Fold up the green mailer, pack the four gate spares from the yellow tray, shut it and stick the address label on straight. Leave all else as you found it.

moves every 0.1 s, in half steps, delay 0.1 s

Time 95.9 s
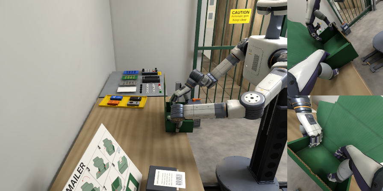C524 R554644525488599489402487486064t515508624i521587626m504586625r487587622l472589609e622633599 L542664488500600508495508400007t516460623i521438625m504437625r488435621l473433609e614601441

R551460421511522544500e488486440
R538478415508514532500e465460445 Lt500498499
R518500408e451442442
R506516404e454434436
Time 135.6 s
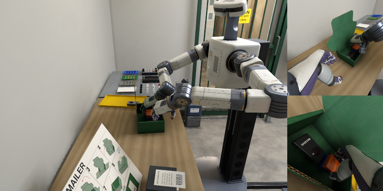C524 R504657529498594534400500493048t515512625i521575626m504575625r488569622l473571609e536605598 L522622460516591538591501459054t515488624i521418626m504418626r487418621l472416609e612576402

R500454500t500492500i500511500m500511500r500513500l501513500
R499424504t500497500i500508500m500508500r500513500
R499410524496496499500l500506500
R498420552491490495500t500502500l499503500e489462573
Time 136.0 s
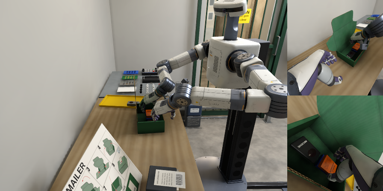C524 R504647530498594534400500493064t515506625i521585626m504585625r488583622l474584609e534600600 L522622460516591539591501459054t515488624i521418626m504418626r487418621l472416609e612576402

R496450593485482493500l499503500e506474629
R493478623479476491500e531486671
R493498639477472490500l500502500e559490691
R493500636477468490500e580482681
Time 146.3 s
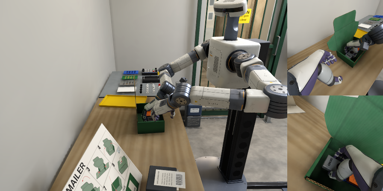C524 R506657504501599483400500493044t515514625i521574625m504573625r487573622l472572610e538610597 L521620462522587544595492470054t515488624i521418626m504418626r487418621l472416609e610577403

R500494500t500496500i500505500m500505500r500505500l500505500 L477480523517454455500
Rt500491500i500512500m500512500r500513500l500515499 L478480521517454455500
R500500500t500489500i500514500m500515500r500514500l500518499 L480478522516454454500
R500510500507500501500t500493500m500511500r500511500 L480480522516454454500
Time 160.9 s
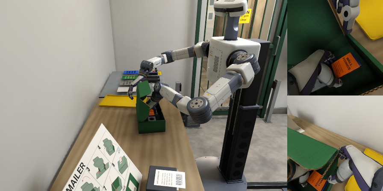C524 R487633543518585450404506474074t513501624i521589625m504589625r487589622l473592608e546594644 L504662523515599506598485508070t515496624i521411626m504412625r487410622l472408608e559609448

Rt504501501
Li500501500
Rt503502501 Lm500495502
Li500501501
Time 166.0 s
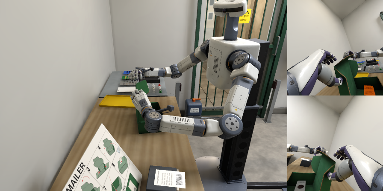C524 R489612550507547412468417454060t515509625i521584625m504584625r487585622l473587609e562624639 L495612487491547588539583460062t514492624i521415626m504415625r487415622l472413609e586621430

R512504474 L505504526t502482499i500508500m500504500
R511508476499500502500 L504508524t501501500i500500499m500500501
R510512480500500503500 L507510521502498501500i500497500m500499500
R515516487499500504500 L513514515500498503500t500511500i500496500m500498500
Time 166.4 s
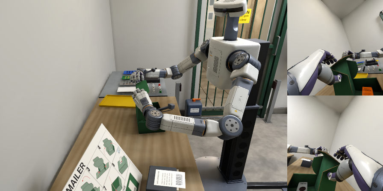C524 R491613545507547412469417454060t515509625i521584625m504584625r487585622l473587609e562625638 L496613491490546588539583461055t515487624i521417625m504417626r487415622l472413609e587623431

R519516492499500504500 L517518514499500504500t500507500
R524516496499500507500 L521516509499500507500t500505500
R524512498500500510500 L524514506500500510500
R526512500499500512500 L525512504499500512500
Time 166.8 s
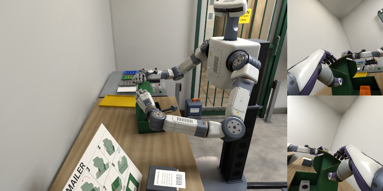C524 R496616544505547412473416454059t515510624i521584625m504584625r487585622l473587609e566628638 L500616493488546588535585460063t514494624i521416626m504416625r487415622l472413609e591625431

R524510501497500510500 L525510504499500512500t501500500
R517508501 L516508502t501496500i500501500m500501500r500502500l500504500
Lt501491500i500504500m500502500r500506500l500506500
Rt501500499 Lt501491500
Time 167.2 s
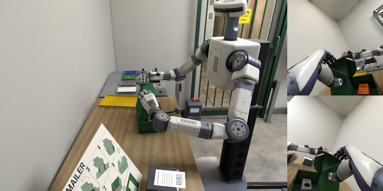C524 R499617545503546411477414455060t514509624i521584625m504585625r487585622l473587609e569630639 L504617493485546587531586460062t514493624i521416626m504415625r487417622l473417609e595627431

Lt501491500m500503500r500505500
Lt501493500i500504500m500504500r500503500l500502500
hold
Rt501500501
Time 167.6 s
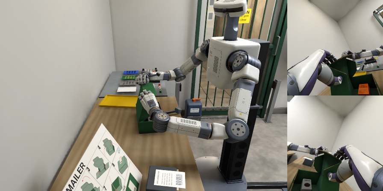C524 R499617545503546411477414455060t514509623i521584625m504585625r487585622l473587609e569630639 L504617493485546587531586460056t515488624i521417626m504416625r487422622l473420609e594627431

Rt502500501 Lt500497500
R506504499500500503500 L506506502500500503500t500499500i500502500
R522514502499500512500e518508506 L522514502500500510500m500503500
R536522503498500519500 L536524503498500519500t501500500i500501500m500502500
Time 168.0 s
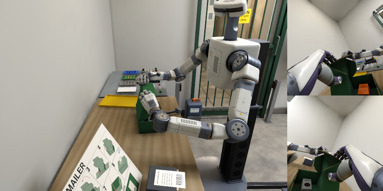C524 R500618545501546411480413455060t515509624i521584625m504585625r487585622l473587609e570631639 L505618494484546588529587460056t514488624i521417626m504416626r487422622l473421609e596628431

R543526503498500522500 L543528503497500520500t501501500
R542528502498500522500 L542532502498502522500
R538532504498500522500 L539534502498502522500e536516503
R535534507497500520500m499498500 L536536500498500522500
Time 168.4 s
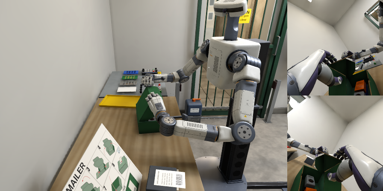C524 R508624546494544411493410456062t515508624i521584625m504586625r487585622l473587609e578635640 L513623494478544587515590458058t514489624i521418626m504415626r487422622l473421609e604632432

R531536512497500520500 L533538493497500520500t501500500
R524532511498500519500m499496499 L527534491498500519500
R512520507t502502500
Rt500501500 L504508498t501500500
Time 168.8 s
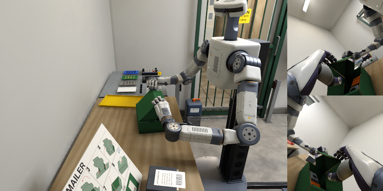C524 R513629548489542410505410457061t516509624i521584625m503586625r487585622l473587609e585639639 L518629493472542586504590457059t514490624i521418626m504414626r487422622l473421609e609634433

Rm501496500
Rt499500500 Lt500501500i500498499m500502499r500493500l500496500
R498500503t499496500i500504500m501500500r500504500l500503500 Li500498500l500493500
R486486512t499495500i500505500m500502500r500505500 Li500498500m500503499
R473468525501500498500m500502500
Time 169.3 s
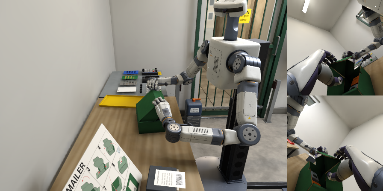C524 R513629548489542410504410457063t515508624i521586625m504586625r487587622l472589609e584638640 L519629493472542586504590457061t515490624i521416625m504413625r487416622l473415609e609634433

R472458519514506483500m500503500l500502499e471458541 L498500499m500504499l500499500
R479464504529510462500e463432567 Lm500505500
R488468493541514451500m500502500e451408579
R487472490543516448500e440392570 Lm500505500
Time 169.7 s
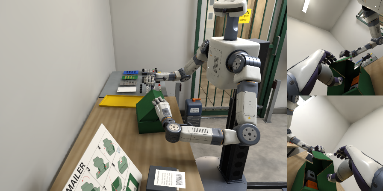C524 R508623551493555417488417446069t515505624i521589625m504589625r487590622l473588609e577626650 L518629493472542586504590457061t515491624i521416625m504414625r487416622l473413609e609634433

R489472489542516446500
R486472489542516446500 Lm500505499
R486472489543518445500
R487474487545520446500 Lm500505499
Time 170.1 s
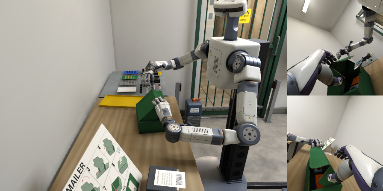C524 R507618549510577437456447428070t515505624i521589625m504589625r487590622l473588609e563604658 L518629493472542586504590457060t515491624i521416625m504415625r487416622l473413609e609634433

R496480472543528458500
R510484452541538474500 Lm500506499
R524490433540544491500
R531492421540550501500
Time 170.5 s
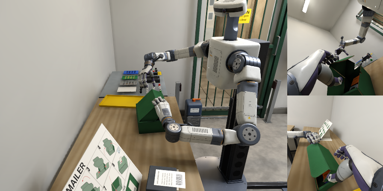C524 R508615544520588458431482430070t515505624i521589625m504589625r487590622l473588609e550591652 L518629493472542586504590457060t515491624i521416625m504415625r487416622l473413609e609634433

R533494412538554507500
R534494407538556509500 Lm500506500
R530504412533550510500
R521522428521532509500
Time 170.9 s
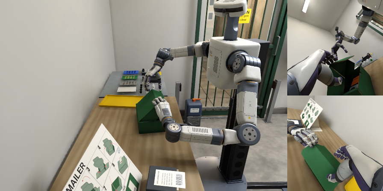C524 R514614527505598478410495456070t515505624i521589625m504589625r487590622l473588609e535585627 L518629493472542586504590457060t515491624i521416625m504415625r487416622l473413609e609634433

R511532447510516503500
R505528471
R503516487 Lm500507499
R501508496
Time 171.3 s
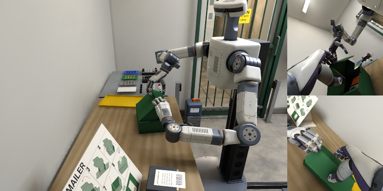C524 R516619518500599485406495466070t515505624i521589625m504589625r487590622l473588609e532587616 L518629493472542586504590457060t515491624i521416625m504415626r487416622l473413609e609634433

hold
hold
hold
hold
R497514498503498492500
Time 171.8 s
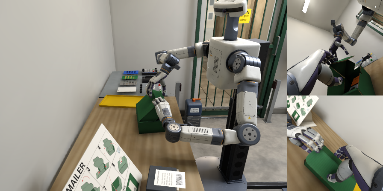C524 R516620518500599485406495466070t515505624i521589625m504589625r487590622l473588609e532587616 L518629493472542586504590457060t515491624i521416625m504416625r487416622l473413609e609634433

R494526495505498486500 L498500496
R492534494504498488500 L486484482m500506499
R491534495502500497500 L476466466498498496500
R488532499499502504500 L476462459486494476500
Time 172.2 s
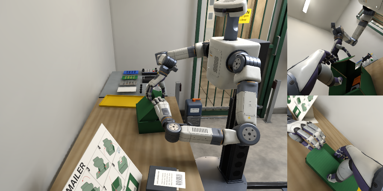C524 R515625517507599488407502465070t515504624i521590625m504589625r487590622l473588609e532590615 L516626490472543586505590457057t515491624i521416625m504421625r487416622l473413609e607633432

R486532499497502510500 L482470461476488453500m500497500e500428429
R484532501496502512500 L485474463468484440500m500495501
R483534499 L484476462468482437500m500495501
R480534500498500506500 L481478462467482439500
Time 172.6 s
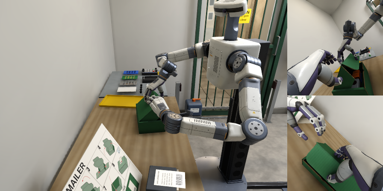C524 R512631517500599485406495466073t515502624i521590625m504590625r487590622l473588609e534593616 L513621482485566573540572443059t515491624i521416625m504417625r487416622l473413609e606616417

R480534500499500504500t500504500 L481480462468482437500
R487536500497502508500i500498500 L484480462468482437500
R496536502495504514500i500498501 L489482461468478440500
R509536505491504521500t500505501e515530514 L513494457468468447500
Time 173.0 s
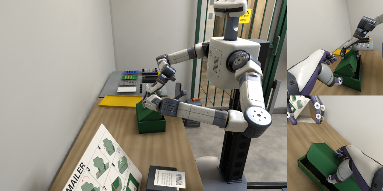C524 R509637517494598483406489467073t515502624i521589625m504590625r487590622l473588609e535598617 L511618473509582556571534438060t515491624i521416625m504416625r487415622l473413609e600600411

R515532507492504524500t500506501e516530515 L542508452469456458500
R515524504494502518500t500507501m499499500e513522510 L568518449469450468500
Rr500496500l499499500e506512505 L574520454473450476500
Rt501508500i499495500m500495500 L549514472483468486500
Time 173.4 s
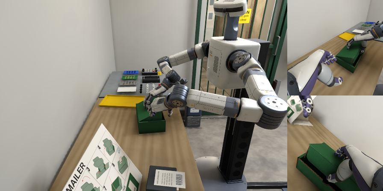C524 R511641517482596479408476469073t514504625i521591626m504592625r487589622l473587610e537602619 L523621463515590542592503461060t515491624i521416625m504416625r487415622l473413609e614584403

Rt501507500 L519508489494486495500
Rr501500500l499503499 L498502499
hold
Rr500499500
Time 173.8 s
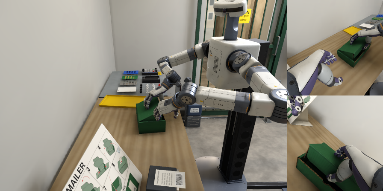C524 R511641517482596479408475469071t515505624i521590626m504591625r488588622l473584611e537602619 L525622462514591540594500467060t515491624i521416625m504416625r487415622l473413609e617581402

Rm500496500r499500500
R503506502501500496500t501503500i500498500m500498500l499503499 L489504481498494509500t500487500i500512500m500512500r500512500l500511500
R508508503503500492500t500499500i500499500m500499500r501500500l500500501 L472512448494482524500
R512508504504500488500t500497500i500502500m500502500r501502500l500502499 L464518416491472538500t500497500i500504500m500504500r500506500l500506500
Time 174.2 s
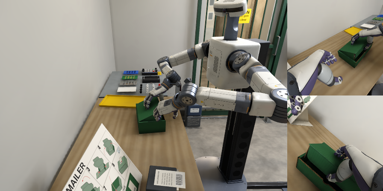C524 R512641518483596479408477468074t515504624i522592625m504593625r487589622l473584611e537602619 L522623458506592539596506471042t515482624i521425626m504425626r487424622l473422610e619579402

R515510504505500486500t499496500i500503500m500503500r501504500l500504499 L468518404487470543500t501491499i500504499m500502499r500504500l500504500
R514510505505498484500t499491500i500508500m500508500r500508500l500510497 L482518400485472542500t500498500i500503500m500503500
R512512504505498484500t500487498i499512498m500511500r500513500l500512496 L495518399484474541500m500504500
R509512505505498484500t500489498i499510498m500511500r500513499l499513494 L507518397482476536500t501493499i500505500m500503500
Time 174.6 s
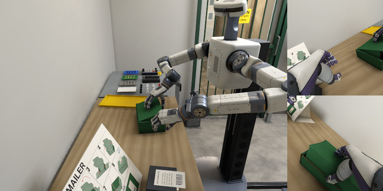C524 R514642518491598482407485467095t514493624i522602625m504604624r488599622l473593608e537601619 L517627438472592528594532488034t515478624i521429625m504428625r487428622l473426610e629568401

R508516503506498482500t501495499m500508501r500511499l499510495 L517516399480476535500t502481495i499511497m500506498
R508518503506498482500r499509499l499507496 L526516401479478534500t500501500i500499500m500501500e519440508
R506518502506498482500i500499500m500499502 L536516404477480530500m500499501e518446509
R503516502507498485500i500498501m499496501r500499500 L545516406475480529500m500497501e511458509
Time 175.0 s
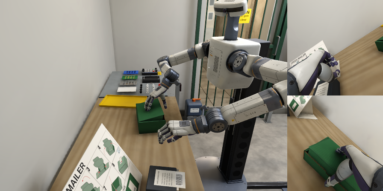C524 R516644519500599485406495466096t515488623i521608623m504614624r487612621l473600605e537600619 L521630417449585509585552495027t515473623i521431625m504430625r487428622l473426610e634556403

R500514503507498485500i500497501m499494501r500494501l499504498 L553516409475480529500
R499510502504500488500i500498501m499492501 L562516414475482529500
Rm499490502 L569516422474484528500
R502494501502500494500m499489502r500499500 L574516428473484525500
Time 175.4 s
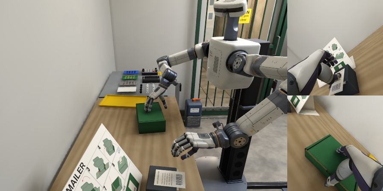C524 R516645519506599488406501465096t515488623i521605624m504613624r487607621l472603603e536600618 L533632399433573488574567495034t515477624i521429625m504429625r487428622l473426610e636551404

R502466501m499488502r500499500 L577516431473484525500
R499440504501496498500m499490502e488462503 L568514439476486522500
R493428512500490500500m500499500 L548510458483492515500
R481438528503478502500m501503499 L524504478491496508500
